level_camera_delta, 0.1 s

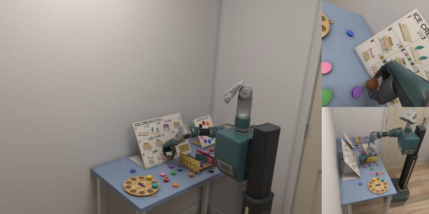R 86 841 1746, 7 99 14, -90 0 45, 15, tips 15 26 124, 15 68 125, 6 45 63, -10 43 56, -22 41 51. Base. Camera 910, 1 28 96, 100 -4 0

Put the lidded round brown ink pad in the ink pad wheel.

R500485500500500500485t501514496i502486496m500500500r500500500l501499501 B500500500
